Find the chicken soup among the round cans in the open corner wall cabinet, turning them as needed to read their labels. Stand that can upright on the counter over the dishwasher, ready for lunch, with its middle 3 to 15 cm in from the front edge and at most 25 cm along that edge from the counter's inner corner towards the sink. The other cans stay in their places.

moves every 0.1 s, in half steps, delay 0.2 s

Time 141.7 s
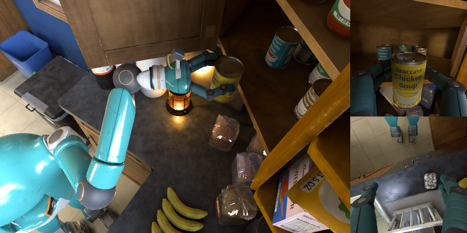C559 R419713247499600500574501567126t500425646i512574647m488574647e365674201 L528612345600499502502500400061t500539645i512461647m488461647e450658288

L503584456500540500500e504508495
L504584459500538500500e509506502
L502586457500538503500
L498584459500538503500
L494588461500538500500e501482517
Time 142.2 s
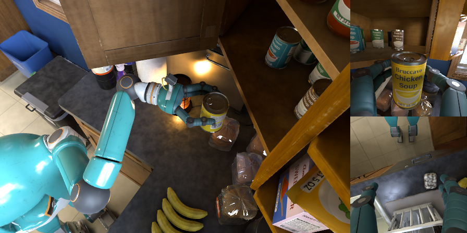C559 R419714247499600500574500567126t500425646i512574647m488574647e365675200 L524633333594499467467500406061t500539645i512461647m488461647e447658286

L490590463500538500500e486456525
L480590465500538500500e488450532
L472596468502538501500e501454545
L465596473502536501500e496436567
L458596475502536501500e493426589
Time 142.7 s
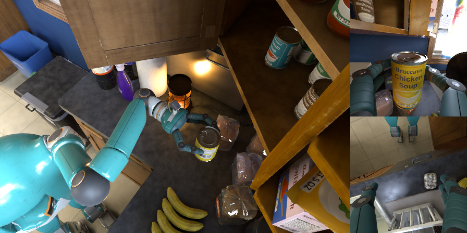C559 R419714247499600500574500567126t500425646i512574647m488574647e365675200 L521657322577499437437500423061t500539645i512461647m488461647e448652291

L448592477502534501500e501438601
L443590483502532501500e515460597
L439586488503530500500e525480592
L434586491504528501500e531498581
L431582494502528501500e532506582
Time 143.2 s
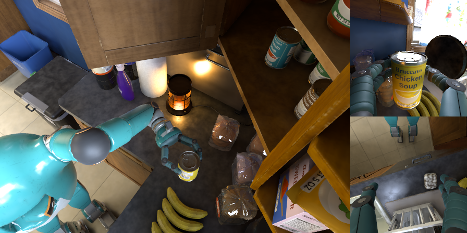C559 R419713247499600500574500567126t500425646i512574647m488574647e365674201 L509682316554499416416500446061t500539645i512461647m488461647e449637314

L431582494502526501500e534514589
L433584496503526500500e540528576
L436584495503524500500e539536580
L443592496502522501500e547552574
L451594495500518500500
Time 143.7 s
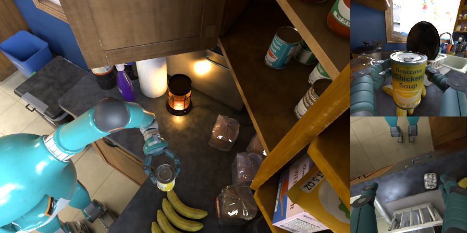C559 R419713247499600500574500567126t500425646i512574647m488574647e365674201 L490705314532499405405500468061t500539645i512461647m488461647e458640336

L466594497503510500500
L480586499503504500500e530566567
L489564501e512552573
L494542500e504534551
L497520500
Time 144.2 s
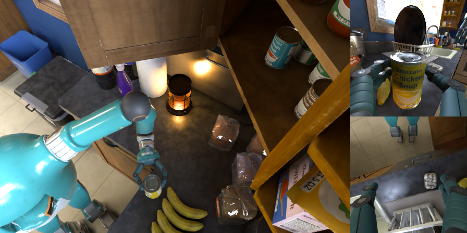C559 R419714247499600500574500567126t500425646i512574647m488574647e365674200 L479730312520500402402500480061t500539645i512461647m488461647e470657356

L500508500
hold
hold
hold
L500504500
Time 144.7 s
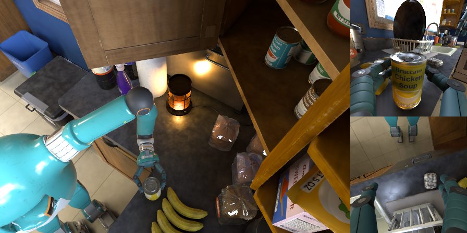C559 R419714247499600500574500567126t500425646i512574647m488574647e365674201 L478736313519500402402500481061t500539645i512461647m488461647e471662363

L500508500
L500510500
L500510500
L500510500
L500510500
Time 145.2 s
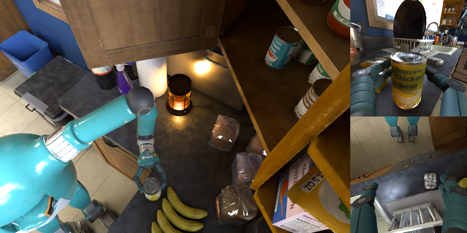C559 R419714247499600500574500567126t500425646i512574647m488574647e365674201 L478738313519500402402500481061t500539645i512461647m488461647e471663364

L500510500
L500498500
hold
hold
hold
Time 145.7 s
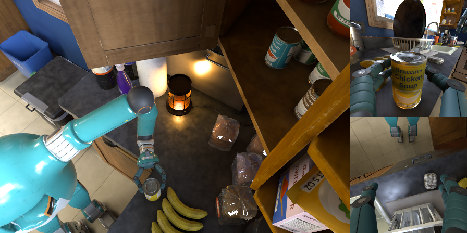C559 R419714247499600500574500567126t500425646i512574647m488574647e365674200 L478739313519500402402500481061t500539645i512461647m488461647e471665366

hold
hold
L499500502t500479496i500518497m500518497
Lt500491499i500508499m500508499
Lt500501500i500499500m500499500
L500500503t500502500i500498500m500498500
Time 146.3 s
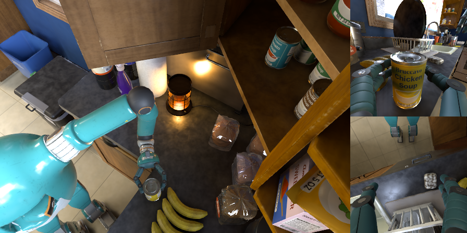C559 R419713247499600500574500567126t500425646i512574647m488574647e365674201 L478739313519500402402500481061t500539645i512461647m488461647e471664365

L500500503t500502500i500497500m500497500
L499500504t500503500i500496500m500496500
L497496513t500510500i500490500m500490500
L496490523t500518500i500483500m500483500
L494482535502500501500t500515500i500486500m500486500
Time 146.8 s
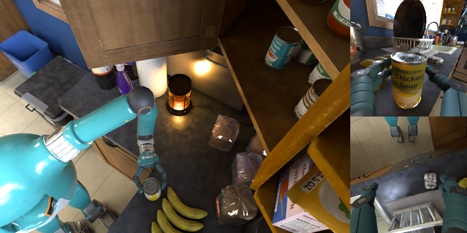C559 R419713247499600500574500567126t500425646i512574647m488574647e365674201 L478739313519500402402500481068t500543645i512458647m488458647e471664365

L493474542506502502500
L492460546512502502500
L494448547516502503500
L497444544517502504500
L499448538517502504500
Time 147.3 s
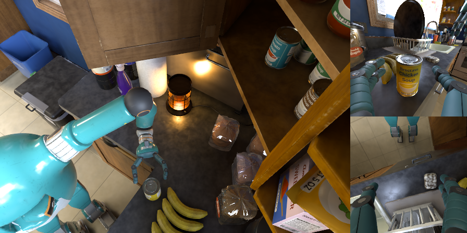C559 R419714247499600500574501567126t500425646i512574647m488574647e365675201 L477733323519505402402500481100t500560645i512442647m488442647e470658359

L498458530514502502500
L499472520510502501500
L499486510
hold
hold
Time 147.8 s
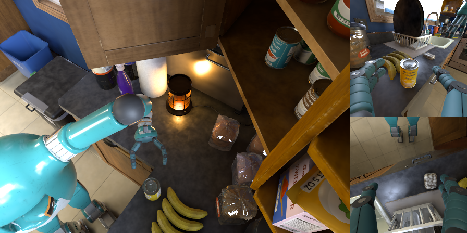C559 R419713247499600500574500567126t500425646i512574647m488574647e365674201 L476721332517520404401500483101t500560645i512442647m488442647e466648345

hold
hold
hold
hold
hold
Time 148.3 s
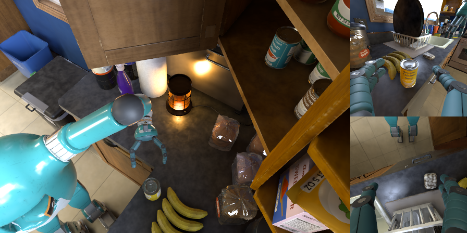C559 R419713247499600500574500567126t500425646i512574647m488574647e365675201 L476720333516520403401500483101t500560645i512442647m488442647e466648345

hold
hold
hold
hold
hold
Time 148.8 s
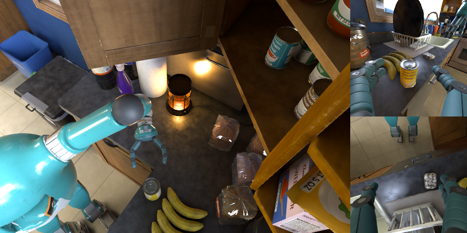C559 R419713247499600500574500567126t500425646i512574647m488574647e365674200 L476720333516520403401500483101t500560645i512442647m488442647e466648345

done
